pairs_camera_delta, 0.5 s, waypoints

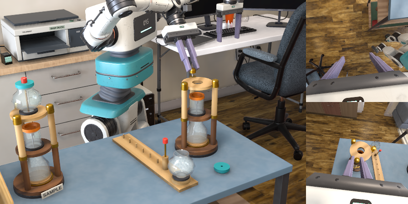R 142 -126 1557, 29 93 -24, -90 19 -39, 21. L 363 -311 2075, 2 92 39, -85 22 -48, 100. Base. Camera 779, -2 -92 -39

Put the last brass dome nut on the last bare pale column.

R: position x=+1 y=+7 z=+2 rotation rx=-0.3 ry=+0.3 rz=+0.2 grip=-8 | L: position x=+0 y=+0 z=+0 rotation rx=-0.4 ry=+0.4 rz=+0.2 | base forward=+0 left=+0 turn_left=+0.0
